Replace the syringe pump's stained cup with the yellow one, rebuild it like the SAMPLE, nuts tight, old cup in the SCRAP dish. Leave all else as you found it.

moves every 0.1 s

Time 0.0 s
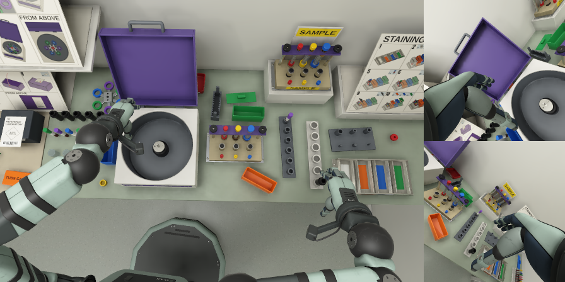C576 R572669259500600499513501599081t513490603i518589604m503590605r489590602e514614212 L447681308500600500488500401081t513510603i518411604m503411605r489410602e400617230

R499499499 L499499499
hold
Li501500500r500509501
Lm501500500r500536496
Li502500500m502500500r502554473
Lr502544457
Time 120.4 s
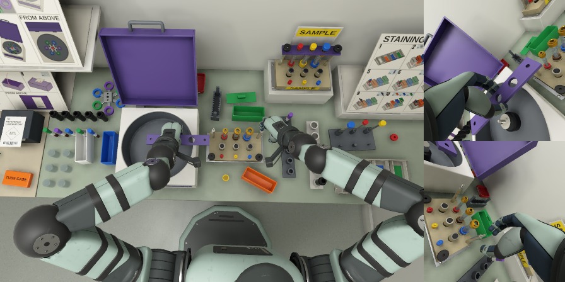C576 R545711309500600500460500592032t512517605i520561605m506561606r492534555e603627248 L475705302501600500499500400027t512481604i519442605m505442605r492465547e427628238

R456511515 L496503498
R461513513
R468515510
R479515506
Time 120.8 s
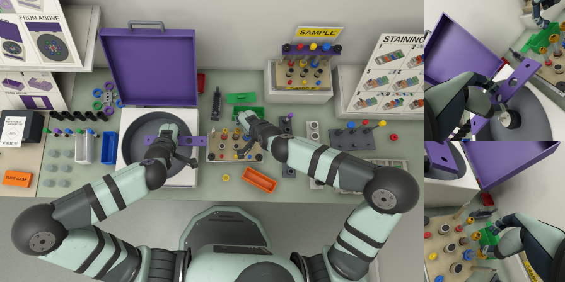C576 R528717315499600499459500591032t512517605i520561605m506561606r492534555e586630258 L474706302500600500499500400027t512481604i519442605m505442605r492465547e425629238

R490514502
R498510499
hold
R502500499
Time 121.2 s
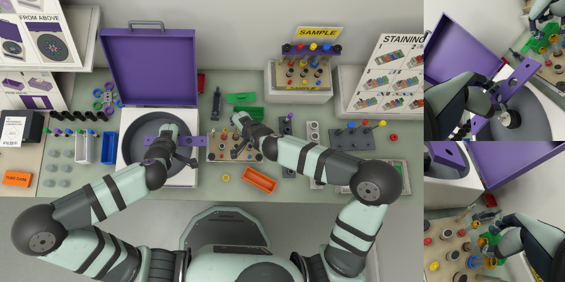C576 R525721316499600500459500591032t512517605i520561605m506561606r492534555e583632261 L474706302500600500499500400027t512481604i519442605m505442605r492465547e425629238

hold
hold
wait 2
R503499499 L502499499
L503499499
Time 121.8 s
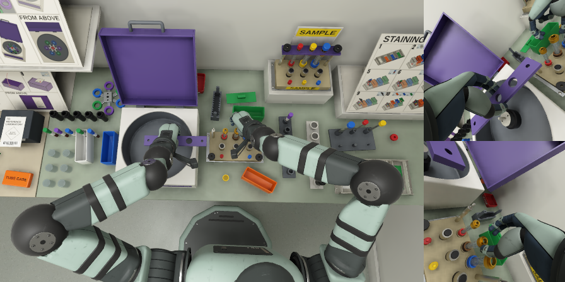C576 R525721316499600500459500591032t512517605i520561605m506561606r492534555e583632260 L474706302500600500499500400027t512481604i519442605m505442605r492465547e425629238

hold
hold
hold
R501503498
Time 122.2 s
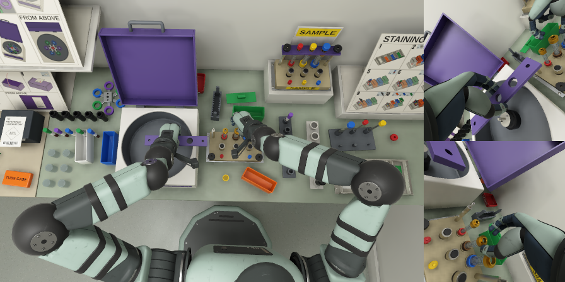C576 R525721316499600500459500591032t512517605i520561605m506561606r492534555e583632260 L474706302500600500499500400027t512481604i519442605m505442605r492465547e426629238

R501507498499501500500
R500509498
R500510499
R501510499
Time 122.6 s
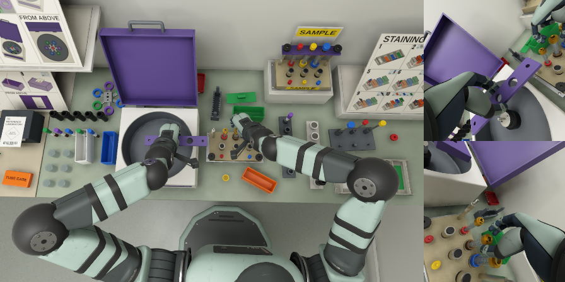C576 R525726315499600499460501592032t512517605i520561605m506561606r492534555e582634262 L474706302500600500499500400027t512481604i519442605m505442605r492465547e426629238

R501510499
R501510499
R501510499
R501509499e501509506
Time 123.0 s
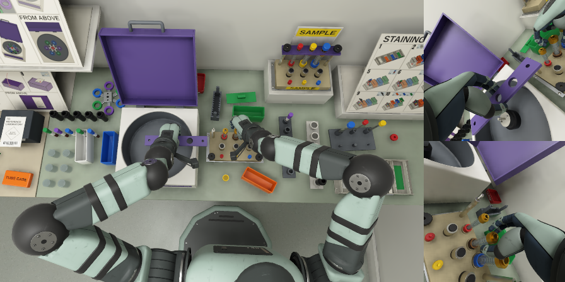C576 R525730315499600499460501592032t512517605i520561605m506561606r492534555e582636264 L474706302500600500499500400027t512481604i519442605m505442605r492465547e426629238

R501508499
R501505499
hold
hold
hold
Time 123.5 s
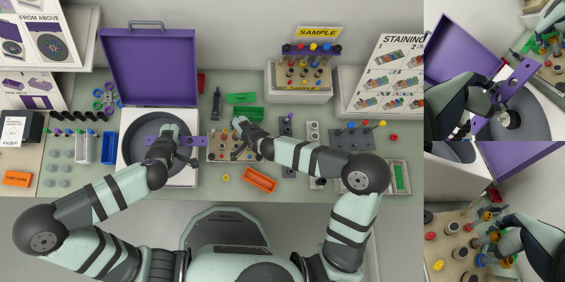C576 R525732315499600499460501592032t512517605i520561605m506561606r492534555e582638265 L474706302500600500499500400027t512481604i519442605m505442605r492465547e426629238

Rt501505500i500496500m500496500
Rt501506500i500495500m500494500
Rt500506500i500494500m500494500
Rt500506500i500494500m500494500 Lt500483496m500509497r500499499
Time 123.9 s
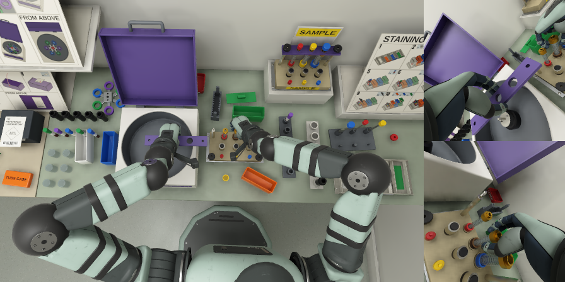C576 R525732316499600499460501592020t513523605i520556606m506556606r492534555e582638265 L474706302500600500499500400027t512481604i519442605m505442605r492465547e426629238

Rt500505500i500494500m500494500
Rt500505500i500494500m500494500
Rt500506500i500494500m500494500
Rt500501500i499494500m500494500
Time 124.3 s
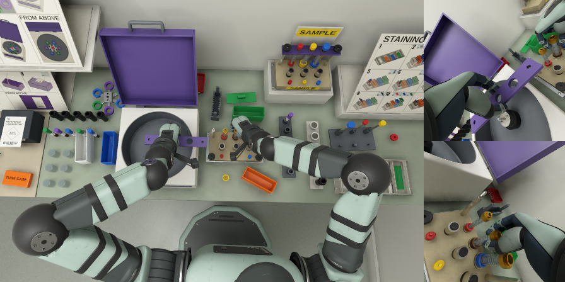C576 R525732316499600499460501592011t513527605i521550606m506550606r492534555e582638265 L474706302500600500499500400027t511481604i519442605m505442605r492464546e426629238

Rt500504498i499498499m500498498
Rt501509496i499497498m499497497r500500499
Rt501515495i499497498m499496497r500500497
Ri499495498
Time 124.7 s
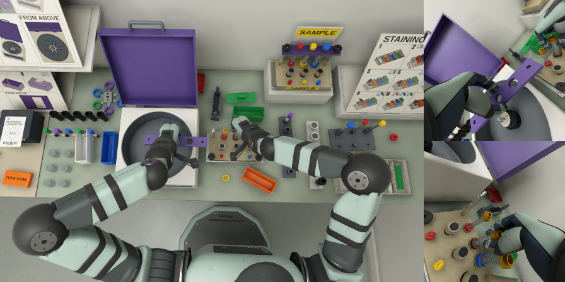C576 R525732316499600499460501592009t513528604i520549605m505550605r492534553e582638265 L474706302500600500499500400027t511481604i519442605m505442605r492464546e426629238

R500494498m500494498
R500486498t501511497i499494498r500500498 Lt502483496
R502474499501498500500r500500498
R504462499500496500500
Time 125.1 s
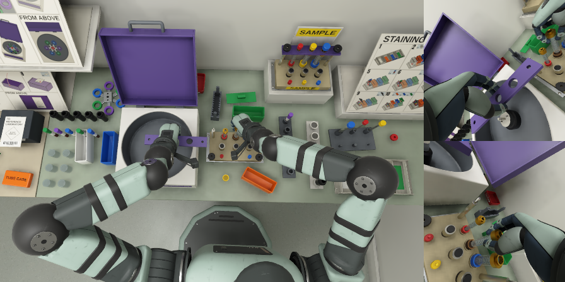C576 R526724316499600499458500591008t513529604i520549605m505550606r492534551e583635263 L474706302500600500499500400027t511481604i519442605m505442605r492464546e426629238

R508453498500495500500r500500498
R513449498500493500500
R520449497500491500500
R527451497500490500500t500511497r500501498
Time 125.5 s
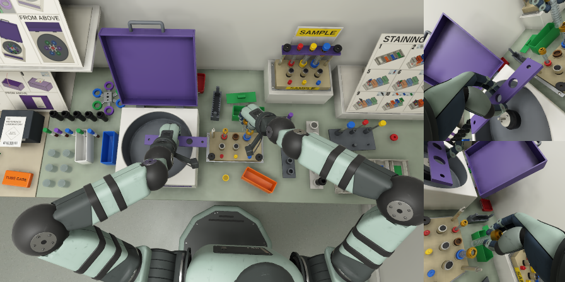C576 R532703315499600499448501586008t513529604i521549605m505550606r492534549e592627252 L474706302501600500499500400027t511481604i519442605m505442605r492464546e426629238

R534456497501490500500e533494476
R540461496501489500500e535498477 Lt503482496
R545468495500488499500e533501478
R548473495500488499500t501511496r500501499
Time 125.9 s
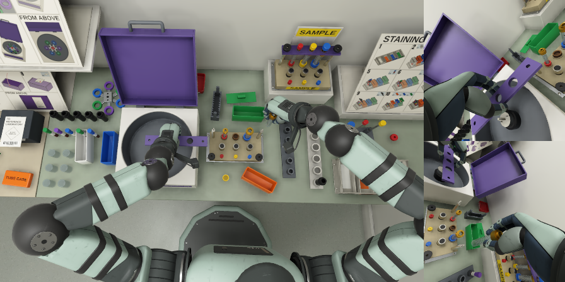C576 R550687314500600500435500576008t512528605i520549605m505550606r492535547e607625241 L474706302500600500499500400027t512481605i519442605m505442605r492464546e426629238

R551479495500488500500
R553485495500487500500
R554492495500486500500
R555497495500486499500
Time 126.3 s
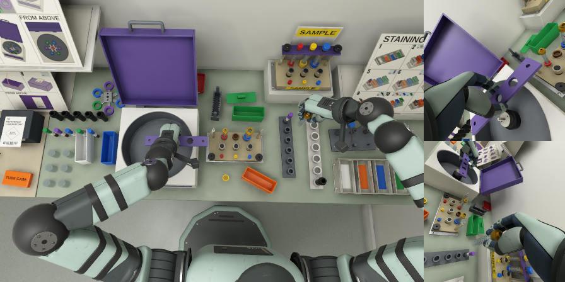C576 R573682312499600499421500561008t513529604i520549605m505550606r492536547e619629233 L474706302500600500499500400027t512481605i519442605m505442605r492464546e426629238

R555502495500487499500
R553507495500487499500
R552513495500487499500
R551519495501487500500
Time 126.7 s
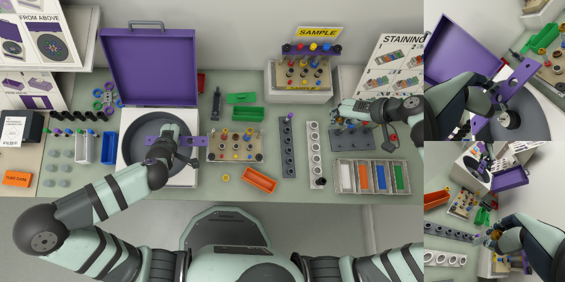C576 R596686310499600500410500544008t513529604i520549605m505550606r492536547e625632230 L474706302500600500499500400027t512481605i519442605m505442605r492464546e426629238

R548525495501487500500
R544530495500488499500
R540535496500489499500
R535540496500489499500 L499499499
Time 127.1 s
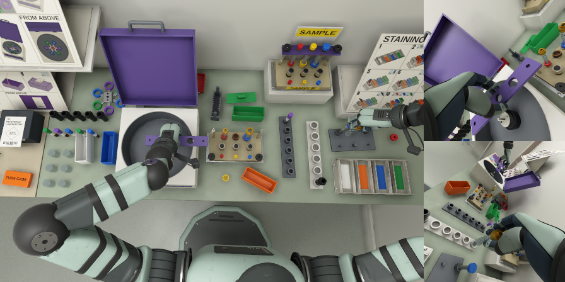C576 R615701309499600500404499528008t513529604i520549605m505550606r492536547e628637234 L475706302500600500499500400027t512481605i519442605m505442605r492464546e426629238

R529545496500489499500
R522548497500491500500
R515549498500492500500
R509547498500493499500
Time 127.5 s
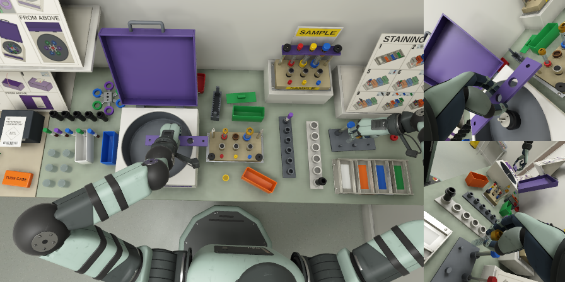C576 R624722309499600499401499514008t513529604i520549605m505550606r492536547e630647242 L475706302500600500499500400027t512481605i519442605m505442605r492464546e426629238

R504539498501495499500
R501527499501498500500
R499515499
R499505499
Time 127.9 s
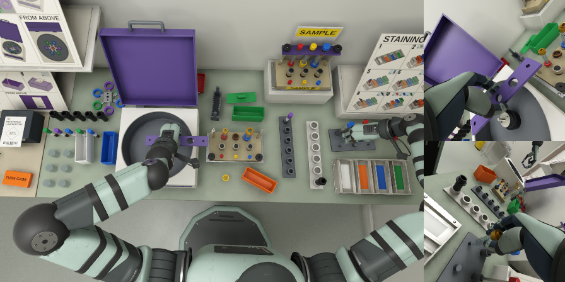C576 R625733308500600500401500511008t513529604i520549605m505550606r492536547e631653246 L475706302500600500499500400027t512481605i519442605m505442605r492464546e426629238

hold
hold
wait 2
R497498498 Lt501482495
hold
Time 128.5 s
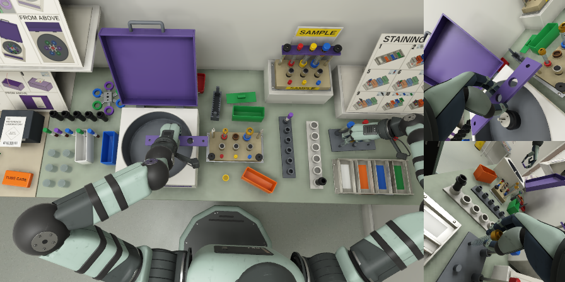C576 R625733308500600500401500511008t513529604i520549605m505550606r492536547e631653246 L475706302500600500499500400027t512481605i519442605m505442605r492464546e426629238

hold
hold
R501501498502500503500m500493497
R503503497503500506500
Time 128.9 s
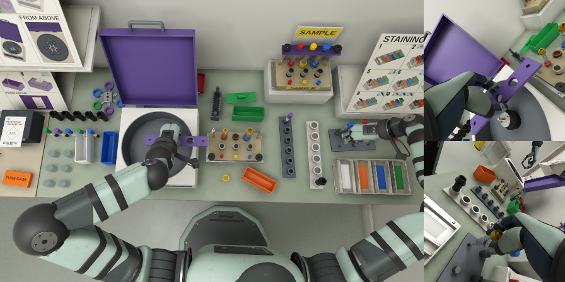C576 R625733308498600501401498511008t513529604i520549605m505550606r492536547e632654245 L474706302500600500499500400027t512481605i519442605m505442605r492464546e426629238

R503503497502500505500
R501502498
R499502499
R499502499
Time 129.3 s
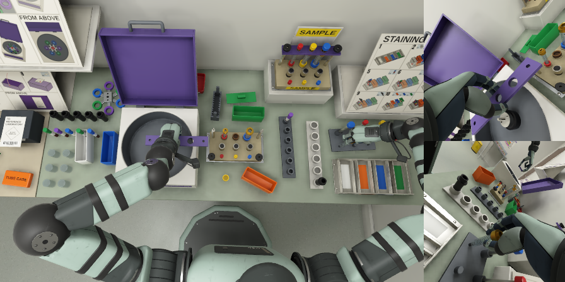C576 R626734308493600503401493511008t513528604i521549605m506550606r492536547e633656244 L475706302500600500499500400027t512481605i519442605m505442605r492464546e426629238

R499501499
R499501499
hold
hold
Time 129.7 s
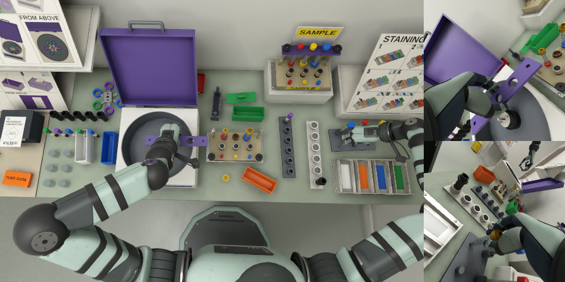C576 R626735308493600503401493511008t513528604i521549605m506550606r492536547e633657245 L475706302500600500499500400027t512481605i519442605m505442605r492464546e426629238

hold
R499502499
R499506498
R500508498
R500507499
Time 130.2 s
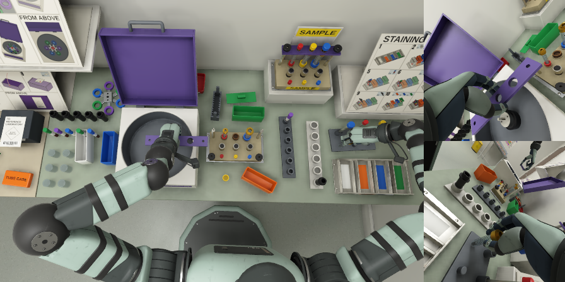C576 R626738308493600503401493511008t513528604i521549605m506550606r492536547e634658245 L475706302500600500499500400027t512481605i519442605m505442605r492464546e426629238

R499503499
hold
hold
hold
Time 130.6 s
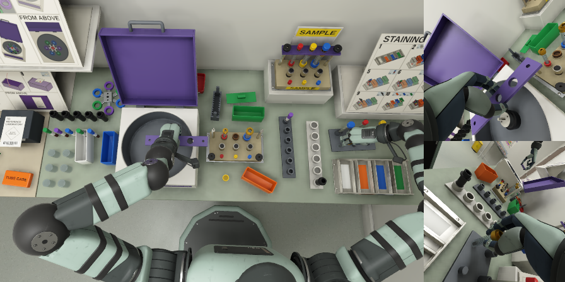C576 R626739308493600503401493511008t513528604i521549605m506550606r492536547e634659245 L474706302500600500499500400027t512481605i519442605m505442605r492464546e426629238

hold
hold
hold
R500500499
hold
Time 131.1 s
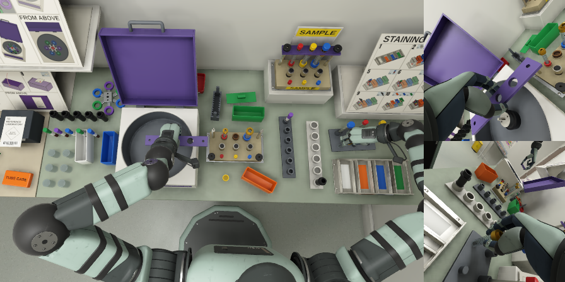C576 R626739308493600503401493511008t513528604i520549605m506550606r492536547e634659246 L474706302500600500499500400027t512481605i519442605m505442605r492464546e426629238

hold
Rt501508498i499495498m499494497
Rt500503499i500498499m500498499
Rt500499500i500501500m500501500
hold
Ri500501500m500501500
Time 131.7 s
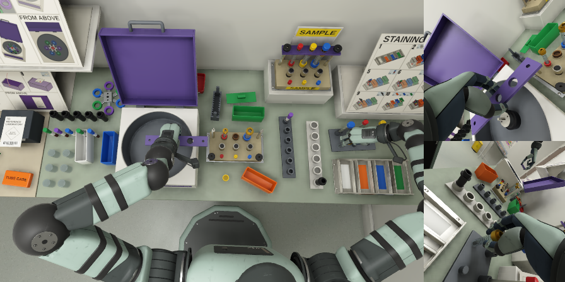C576 R626739308493600503401493511012t512527604i521550605m505551606r492536547e634659246 L474706302500600500499500400027t512481605i519442605m505442605r492464546e426629238

Rt500499500i500501500m500501500
Rt500497500i500503500m500503500
Rt500493500i500508500m500508500r500499502
Rt500491500i499511500m500511499r500498505
Ri499508500m500508500r500498507
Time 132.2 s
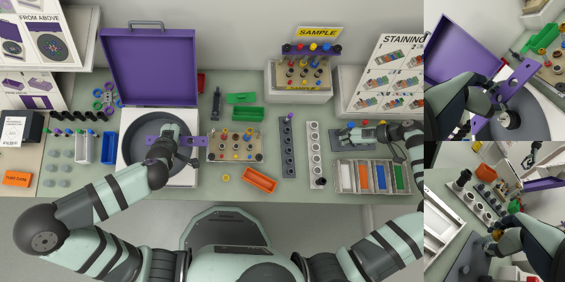C576 R626739308493600503401493511024t512521605i521557605m505558605r492535549e634659246 L475706302500600500499500400027t512481605i519442605m505442605r492464546e426629238

Rm500503500
Rt500499500r500500504
R499498499
R499491499
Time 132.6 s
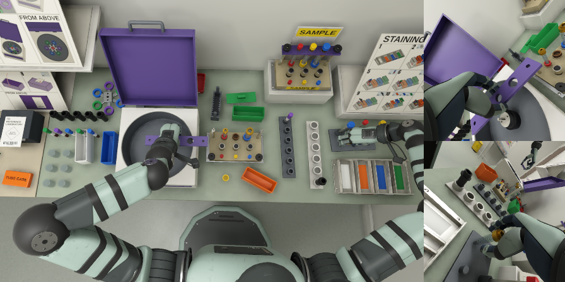C576 R626739308493600503401493511032t512517604i520561605m505561605r492534555e634659246 L475706302500600500499500400027t512481605i519442605m505442605r492464546e426629238

R499483499
R499476498
R497473499
R488477500500501500500
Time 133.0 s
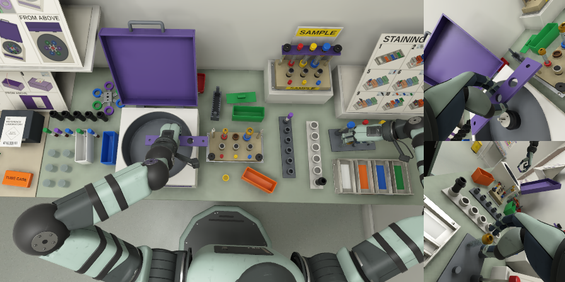C576 R625730308493600503401493511032t512517604i520561605m505561605r492534555e633654243 L475706302500600500499500400027t512481605i519442605m505442605r492464546e426629238

R477482501500504499500e499489492
R463484502500507499500
R452485502500509499500
R446486503501512499500
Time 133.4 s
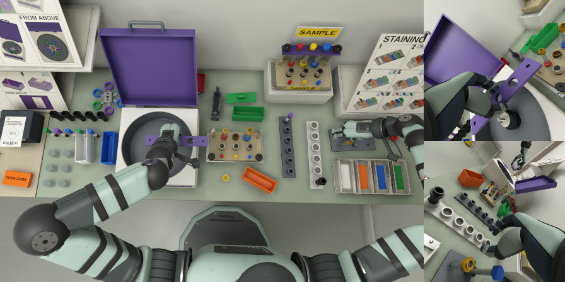C576 R611723309495600503402495520032t512517604i520561605m505561605r492534555e633649239 L475706302500600500499500400027t512481605i519442605m505442605r492464546e426629238

R444487504501514500500
R443489504500515500500 Lt500483495m500508498
R443490504500515499500
R443492503500516499500
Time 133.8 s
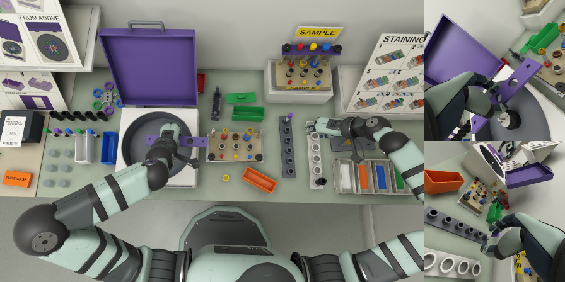C576 R587719311498600504409496541032t512517604i520561605m505561605r492534555e630644238 L475706302500600500499500400027t511481604i519442605m505441606r492464546e426629238

R443492503500516499500e484490515
R443493503500516499500
R443495504499517500500
R443496504499516500500
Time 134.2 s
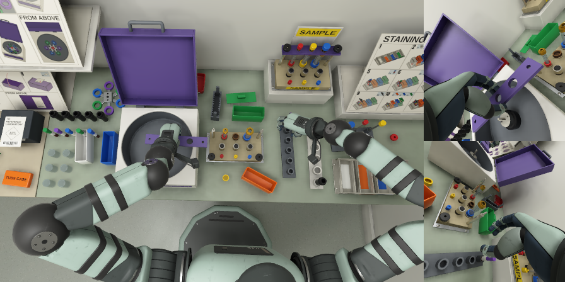C576 R562716312501600504422498562032t512517604i520561605m505561605r492534555e621638245 L474706302500600500499500400027t511481604i520442605m506441606r492464546e426629238

R443497504500515499500 Lt503483496
R443499503500514499500
R444501503499513500500
R450506503499511500500
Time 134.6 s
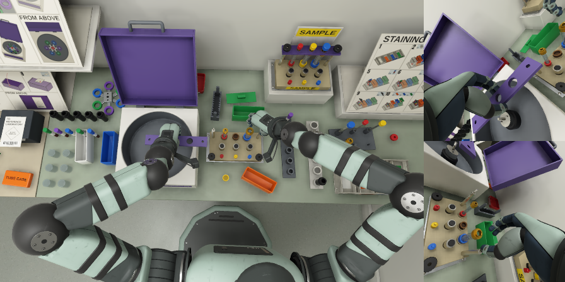C576 R537716314503600502436500577032t512517604i520561605m505561605r492534555e599632255 L474706302500600500499500400027t512481604i520442605m506441606r492464546e426629238

R458510503500508500500
R474513501500505500500
R490513500
R499508499
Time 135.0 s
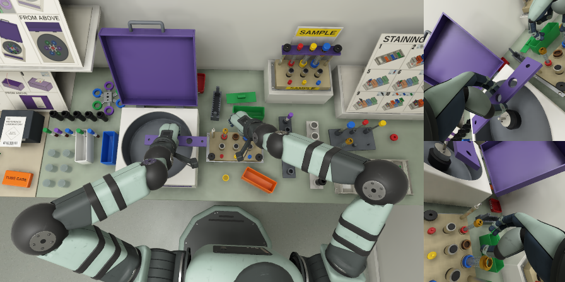C576 R525721315504600502443501582032t512517604i520561605m505561605r492534555e586633261 L474706302500600500499500400027t512481604i520442605m506441606r492464546e426629238

hold
hold
hold
hold
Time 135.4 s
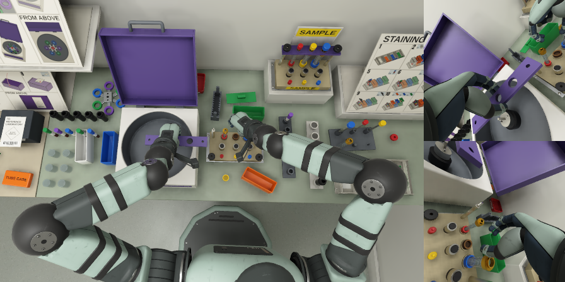C576 R525722315504600502443501582032t512517604i520561605m505561605r492534555e586634261 L474706302500600500499500400027t512481604i520442605m506441606r492464546e426629238

hold
R502499500
Re504504502
R502499499
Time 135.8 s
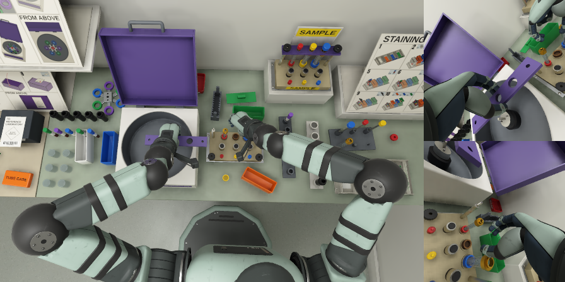C576 R525722315504600502443501582032t512517604i520561605m505561605r492534555e586634262 L474706302500600500499500400027t512481604i520442605m506441606r492464546e426629238

hold
R501499499
hold
R501501499
R501504499 Lt503483496m499509497
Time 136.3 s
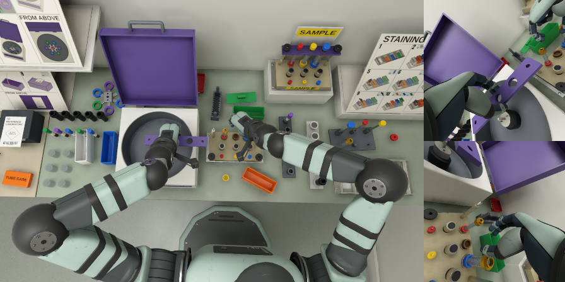C576 R525722315504600502443501582032t512517604i520561605m505561605r492534555e587635262 L474706302500600500499500400027t512481604i520442605m506441606r492464546e426629238

R501507499
R500510499
R500512498
R501512499
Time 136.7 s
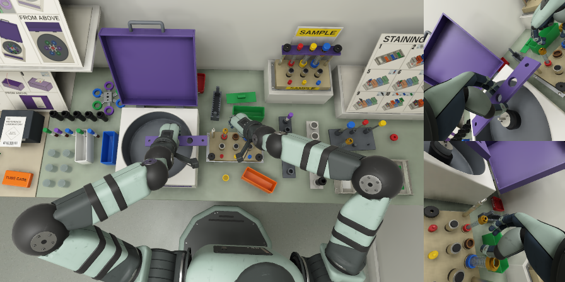C576 R525726315504600502443501582032t512517604i520561605m505561605r492534555e586637264 L474706302500600500499500400027t513482604i519442605m505442606r492464546e426629238

R501512499
R501512499
R500512499501501500500
R500512499
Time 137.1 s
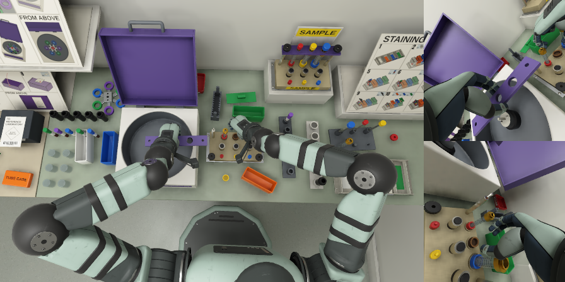C576 R525732316504600502443501582032t512517604i520561605m505561605r492534555e585640266 L474706302500600500499500400027t513482604i519442605m505442606r492464546e426629238

R501512499
R501511499
R501512498
R501512499
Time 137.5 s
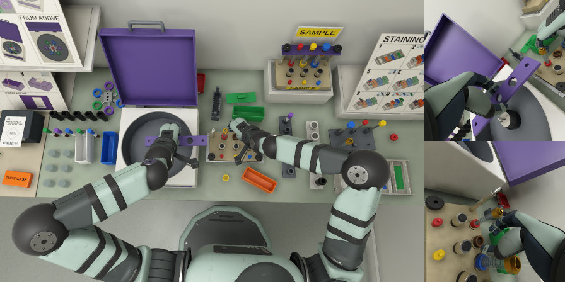C576 R525737315504600502443500582032t512517604i520561605m505561605r492534555e584643268 L474706302500600500499500400027t513482604i519442605m505442606r492464546e426629238

R500512499
R500512499
R501511499 Lt500483496
R501510499
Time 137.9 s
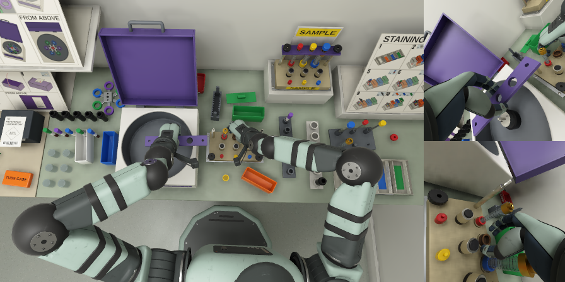C576 R525743316504600502443500582032t512517604i520561605m505561605r492534555e583646270 L474706302500600500499500400027t513482604i519442605m505442606r492464546e426629238

R501507499
hold
hold
hold
Rt500504500i500497500m500496500
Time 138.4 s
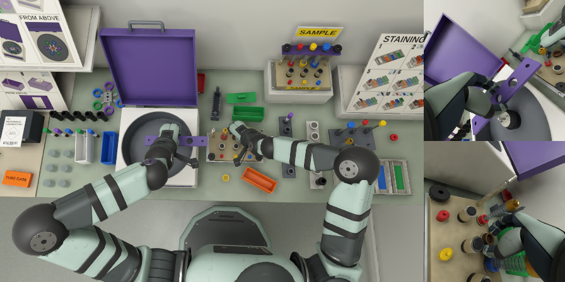C576 R525745315504600502443500582032t512517604i520561605m505561605r492534555e583647271 L474706302500600500499500400027t512482604i519442605m505442606r492464546e426629238

Rt500505500i500495500m500495500
Rt500505500i500495500m500494500
Rt500505500i500495500m500494500
Rt500504500i500495500m500494500
